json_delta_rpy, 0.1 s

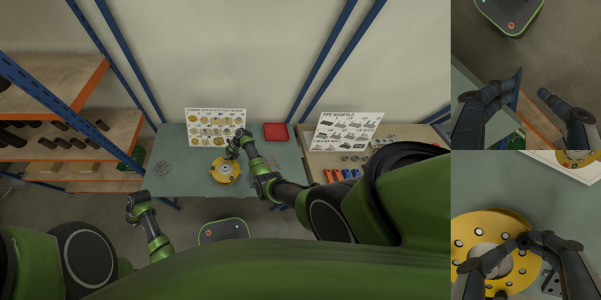R 548 -142 906, 1 -2 -100, 26 -97 2, 17, tips 0 -21 143, 12 13 145, -12 12 145. L 263 389 927, 0 0 -100, -57 82 0, 35, tips 0 27 146, 12 -25 147, -12 -25 147. Base. Head -11 60. Camera 98 -12 1828, 49 -9 -87, -19 -98 0

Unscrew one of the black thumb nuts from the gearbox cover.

{"right": {"position": {"x": 0.1, "y": 0.5, "z": 0.0}, "rotation": {"roll": 0.0, "pitch": 0.1, "yaw": 12.8}, "grip": 0.02}}
